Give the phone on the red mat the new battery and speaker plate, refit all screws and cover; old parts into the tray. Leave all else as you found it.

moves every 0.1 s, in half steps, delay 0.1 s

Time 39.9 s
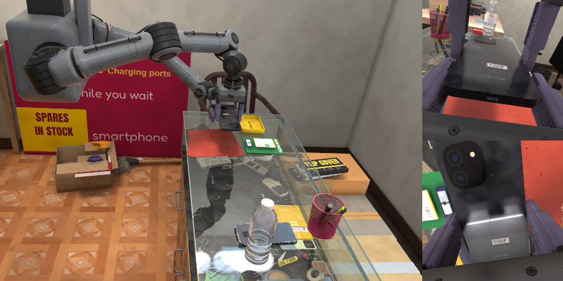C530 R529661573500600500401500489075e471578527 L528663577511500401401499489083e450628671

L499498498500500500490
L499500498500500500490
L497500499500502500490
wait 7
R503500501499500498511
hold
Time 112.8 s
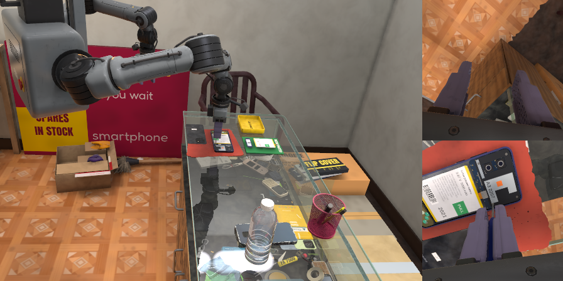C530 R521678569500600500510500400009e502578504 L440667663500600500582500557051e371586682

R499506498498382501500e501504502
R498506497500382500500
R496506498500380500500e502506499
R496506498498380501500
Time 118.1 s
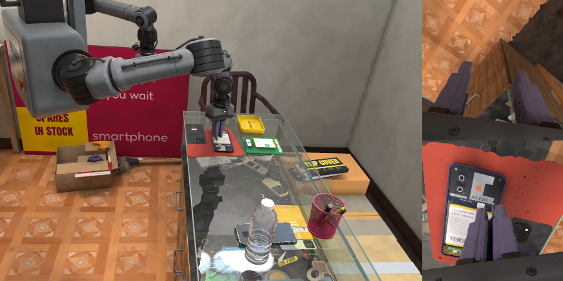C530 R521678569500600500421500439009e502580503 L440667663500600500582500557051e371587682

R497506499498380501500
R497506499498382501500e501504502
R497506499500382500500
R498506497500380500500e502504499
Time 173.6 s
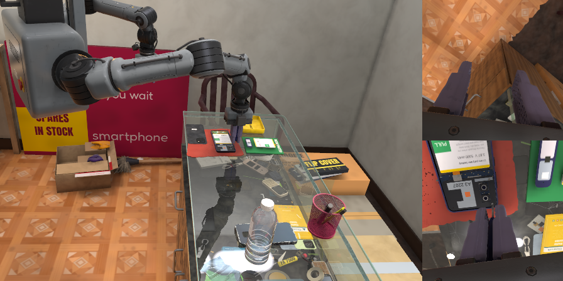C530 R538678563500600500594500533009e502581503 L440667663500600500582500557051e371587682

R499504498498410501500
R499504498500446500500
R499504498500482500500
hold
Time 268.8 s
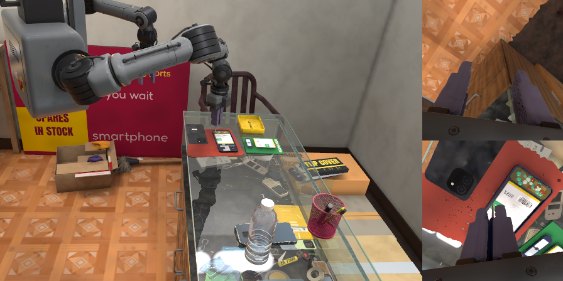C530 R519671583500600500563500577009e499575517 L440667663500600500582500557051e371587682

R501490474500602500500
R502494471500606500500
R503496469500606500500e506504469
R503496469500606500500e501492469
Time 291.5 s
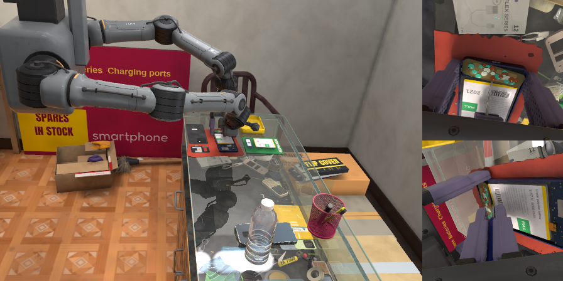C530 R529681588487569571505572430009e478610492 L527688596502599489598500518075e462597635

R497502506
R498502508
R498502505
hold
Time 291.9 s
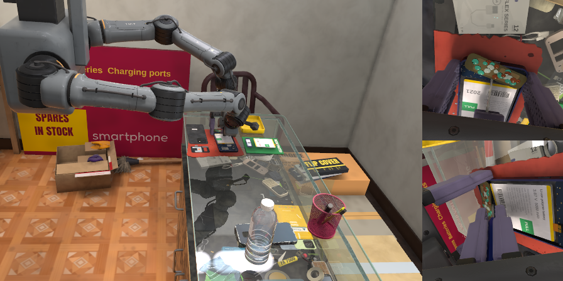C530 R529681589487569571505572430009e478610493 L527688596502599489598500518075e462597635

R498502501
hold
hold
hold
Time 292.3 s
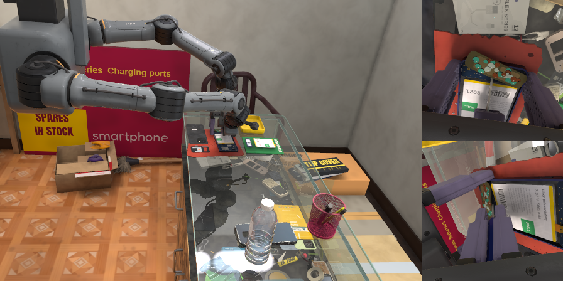C530 R528681590487569571504572430009e478611493 L527688596502599489598500518075e462597635

hold
R498502504
R497502506
R498502508
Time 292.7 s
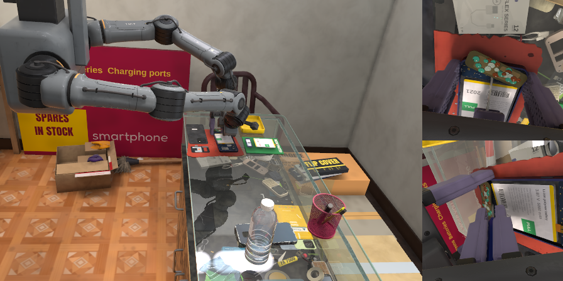C530 R528681590487569571504572430009e478611493 L527688596502599489598500518075e462597635

R497502506
R498502505
R499502503
R500500496
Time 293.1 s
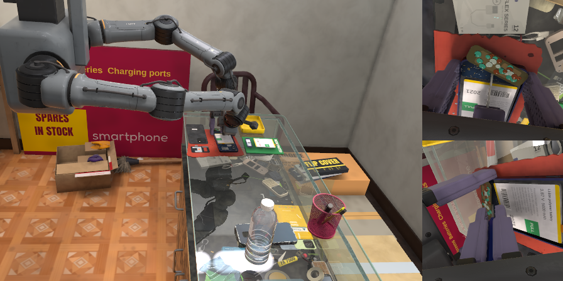C530 R528681591487569571504572430009e478611494 L527688596502599489598500518075e462597635

R501498490
hold
hold
R500498500
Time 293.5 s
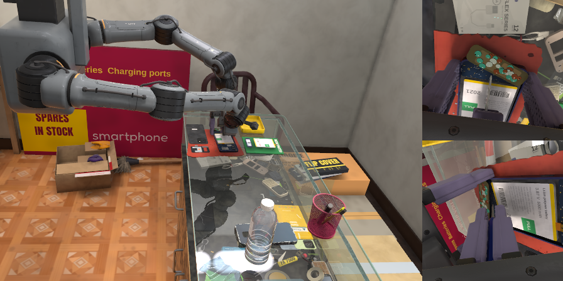C530 R528681590487570571504571430009e478610493 L527688596502599489598500518075e462597635

hold
L500500500498500501517
hold
hold
hold
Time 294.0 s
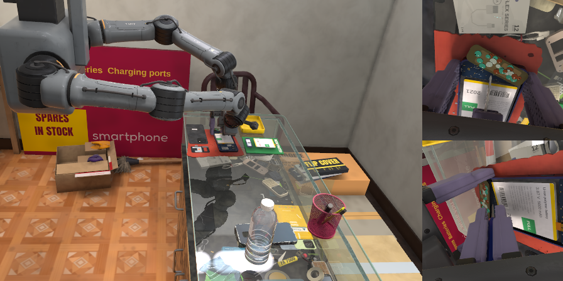C530 R528681590487570571504571430009e478610493 L527688596502599488598500518075e462597635

hold
hold
R501498497 L500496500
R504492486 L500484500
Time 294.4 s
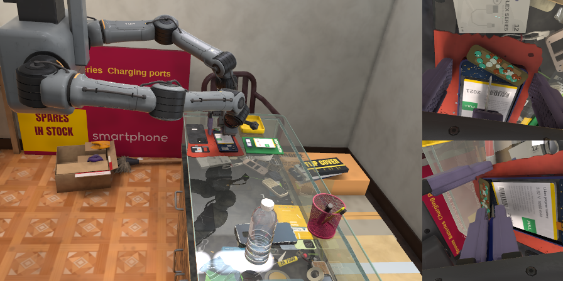C530 R528681590487570571504572430009e478610493 L527688595502599488598500518092e462598635

R506484474 L501472502502506499460
R506478467 L500476504502532496460
R507478464 L498488505504560495460
R510484453497498499500 L497496506506578494500e499468487
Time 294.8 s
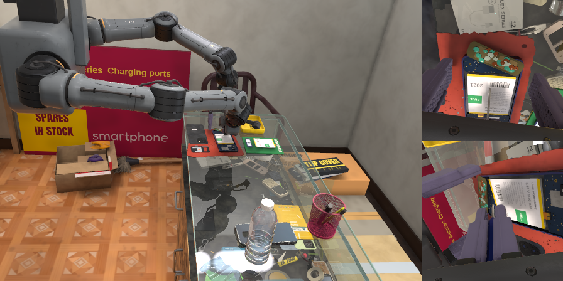C530 R529677585487570571505572430009e479608488 L527684596502599489600499508092e462594635

R512486440493498499500 L497500506507586492460
R518486426490500499500 L499500507507590492461
R519490420490500499500 L498500508506590494500
R516492431490500499500 L498500508507588496500e502490487
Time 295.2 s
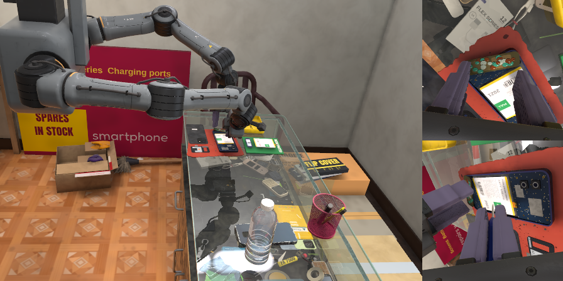C530 R533674569488573567506568427009e478603480 L527684598501600493579495439052e462588633

R510494453493500499500 L498500508507590496500e502498492
R505496476 L498502508506590499500e502502492
L498500508506588499500e502500492
R500500500 L497500506504580500500e502500495
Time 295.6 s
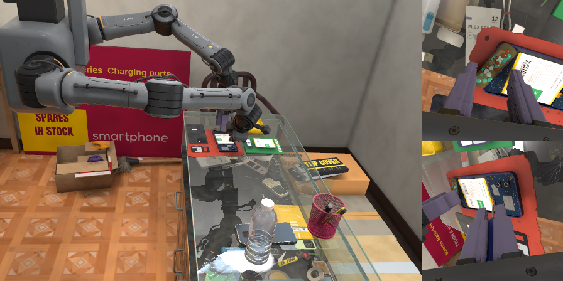C530 R534673560488576564506565424009e478600476 L526684600500600498522498402032e462587631

L498500505504566500500
L500500504503540501500
hold
L500500500
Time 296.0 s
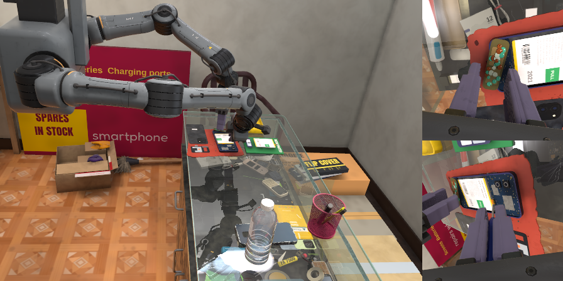C530 R534673560488576564506565424009e478600476 L526684601500600500482500402031e462586629

hold
hold
hold
L500510500499500498497
L498518501499502498500
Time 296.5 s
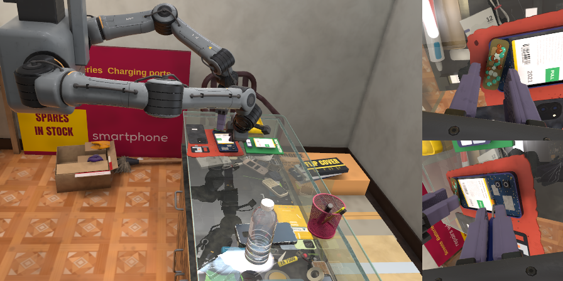C530 R535673561488576564506565424009e478600476 L526684601500600500482500402031e462586629

L498512501
L500504500
L500506500
L500510500500500500497
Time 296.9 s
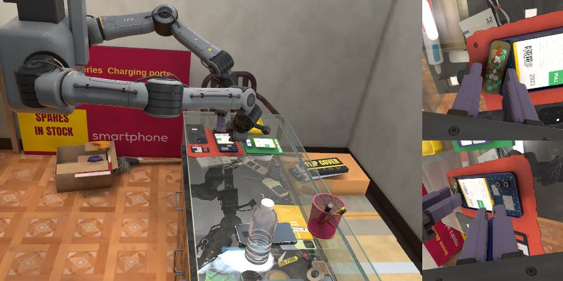C530 R534673561488576564506565424009e478600476 L526686601500600500481500402028e462587630

L500508500
L500502500500500500497
hold
L500500500500500500497
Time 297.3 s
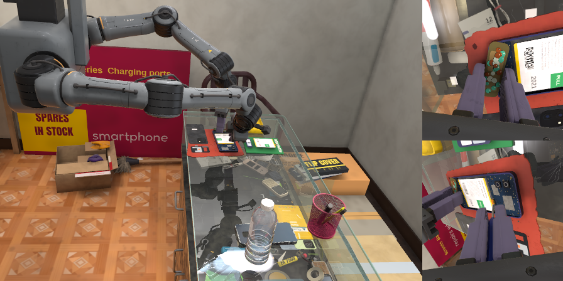C530 R535673561488576564506565424009e478600476 L526688601500600500481500402022e462588630

hold
hold
L500500500500500500496
L500500500500500500509
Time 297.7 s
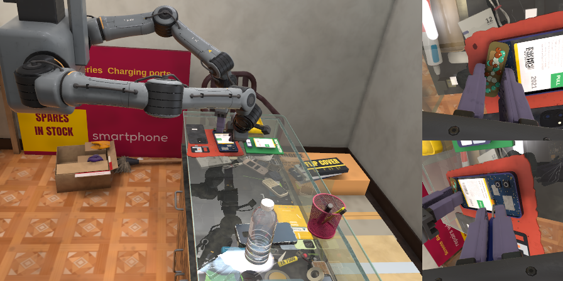C530 R534673561488576564506565424009e478600476 L526688601500600500481500402021e462588630

hold
hold
hold
hold
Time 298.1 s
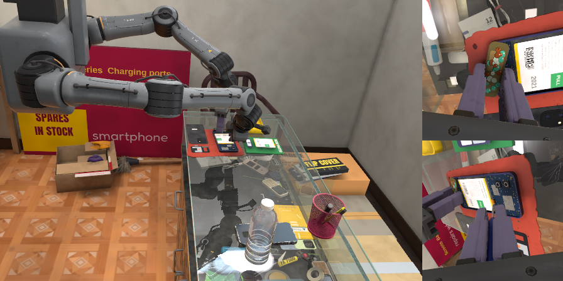C530 R534673561488576564506565424009e478600476 L526688601500600500481500402021e462588630

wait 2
L500492500
L500486500
L500490500
L500498500
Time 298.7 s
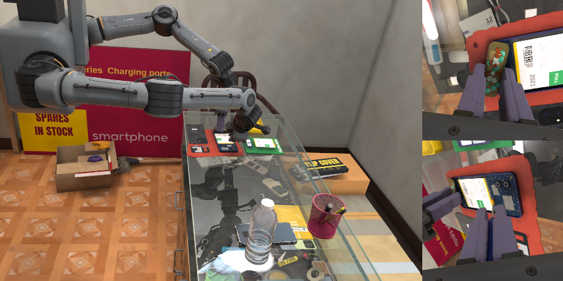C530 R534673561488576564506565424009e478600476 L526686601500600500481500402021e462587630

L500500500
hold
R499496498 L500496500
R494482494497500499500 L500480504
R486466483492500498500 L499464514
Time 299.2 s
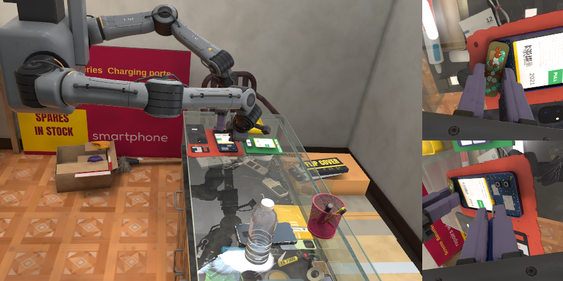C530 R534673560488576564506565424009e478600476 L526685601500600500481500402021e462587630

R467466459484500495500 L495464540
R446474434475500496500e480444445 L493478564
R434480420469500497500e475438443 L492490562e486504545
R430480418468500495500 L495498549e491518537
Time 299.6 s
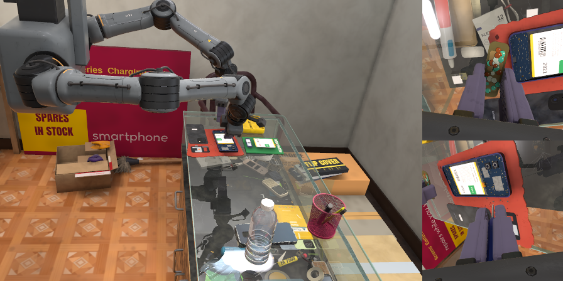C530 R527666552491583554507555417009e475591466 L525679609500600500481500402021e459582636

R432480417467498494500 L497500527
R432480417465498495500
R431480415466500496500
R432480417468500495500
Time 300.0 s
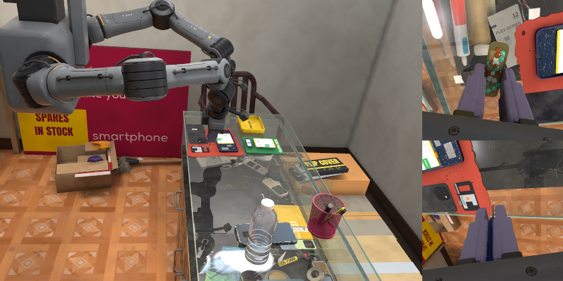C530 R512661534495595532510532406009e468579455 L524678616500600500481500402021e458584641

R432480417468500495500
R438480423469500497500e470458480
R450484436473500497500e472454491
R463488454480500497500e476458498
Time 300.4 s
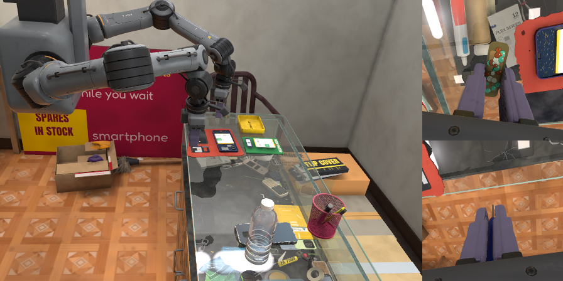C530 R499657518499599512510512401009e461571448 L524678616500600500481500402021e458584641

R480494477e487474501
R495498491e497490502
Re501500502
hold
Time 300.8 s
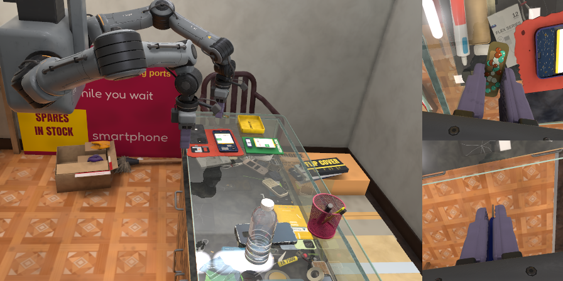C530 R492655509500600500510500401009e457565447 L524678616500600500481500402021e458584641

hold
L499500503 B500500499
L498500508500498500500 B500500497
L495500512 B500499496
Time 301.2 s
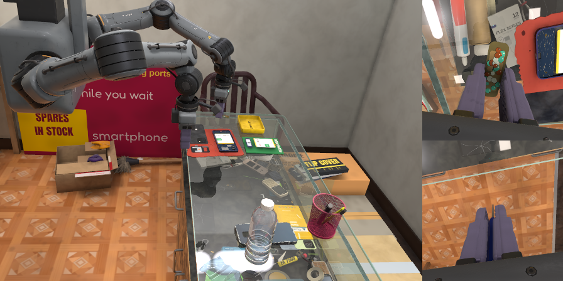C530 R492655509500600500510500401009e457565447 L524678616500600500481500402021e458584641

L493500513500498500500 B500499494
L491500517500496500500 B501499492
L489500522 B501499491
L490500526500496500500 B500498489
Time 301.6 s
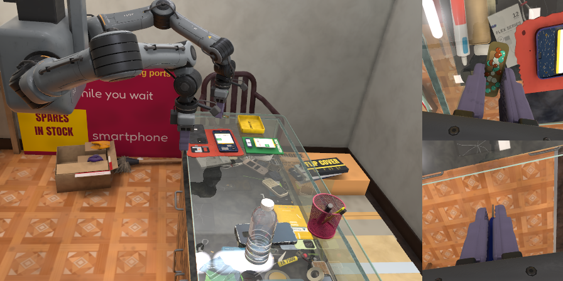C530 R492655506500600500508500400009e456565445 L524678616500600500481500402021e459584643

L487500530500494500500 B500498487
L484500529500494500500 B500498486
L486498536500494500500 B500498485
L483500539501494502500 B500497484
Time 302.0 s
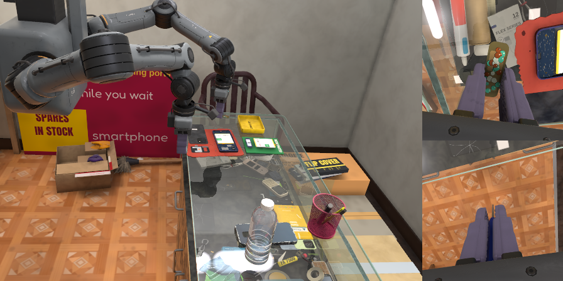C530 R490655501500600501504501400009e452565442 L524678616500600500481500402021e460583644

L480502541501492502500 B500497482
L480500541500492500500 B500497481
L478500547500492500500 B501497480
L477500550500492500500 B501497479
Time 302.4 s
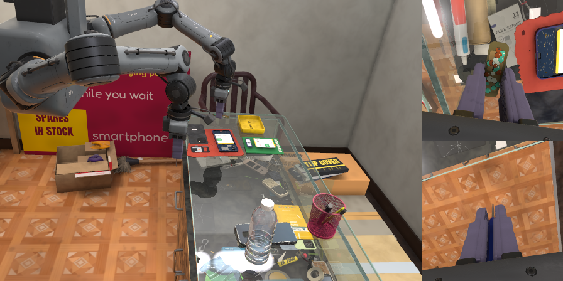C530 R487655493500600501498501400009e446565436 L524678616500600500481500402021e461583646

L479500549500492500500 B500497478
R498500501498500501500 L476500550500492500500 B500497478
R498500501 L473500554500490500500 B501497477
L476500555500490500500 B501496477
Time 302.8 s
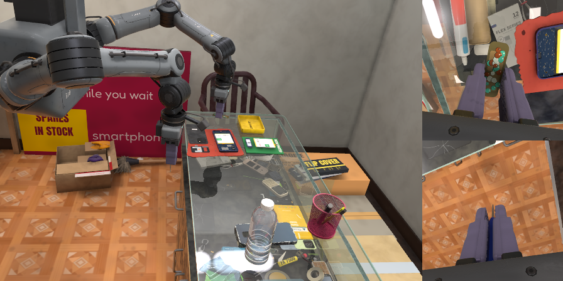C530 R483655485500600500492500400009e439565431 L524678616500600500481500402021e463583649

L477500552500490500500e470496540 B501496476
L472500552500492500500 B501496476
L473500554500492500500 B500497476
L474500556500490500500 B500497477
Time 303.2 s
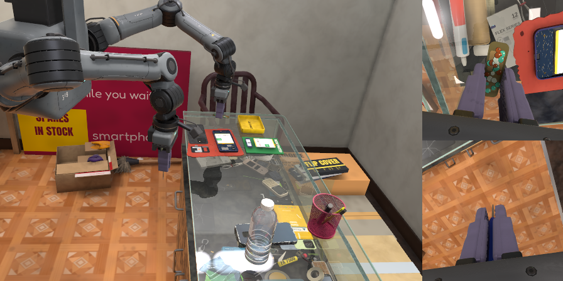C530 R479655475500600500484500401009e431565425 L524678615500600500481500402021e464583650

L473500554501490502500 B501497477
L477500552501492502500 B502496477
L476500550500492500500 B501496477
L475500549500490500500 B501497478
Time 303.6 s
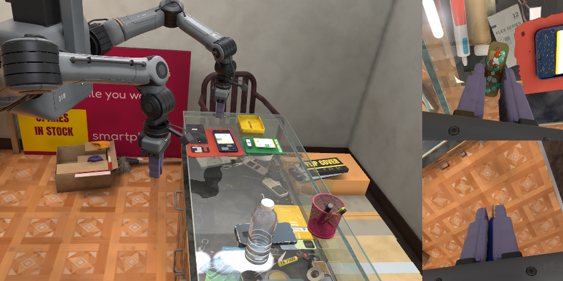C530 R474655467500600500477500403009e422565420 L524678615500600500480500402021e466584652

L475500549500490500500 B501497479
L479500549500492500500 B501497480
L479500544500494500500 B501497480
L480500541500494500500 B501497481
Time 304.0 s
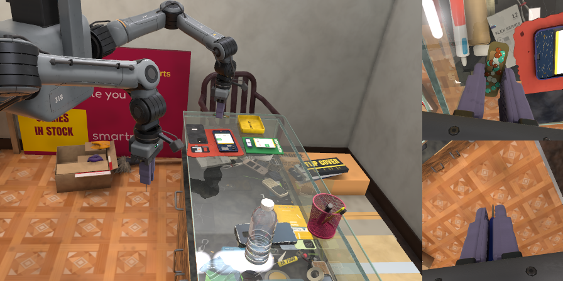C530 R470655460500600500472500404009e414565416 L524678615500600500481500402021e466586654

L480500539500492500500e474504526 B501497483
L481500536500494500500 B501498484
L484500532500494500500 B500498485
L485500531 B500498487
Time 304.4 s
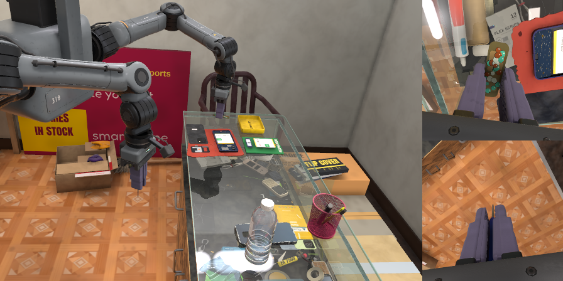C530 R465655454500600500466500406009e407565413 L524678615500600500480500402021e466588654

L487500526501496502500 B501498489
L489500522500496500500 B501499490
L492500518500496500500 B500499492
L491500517 B500499493
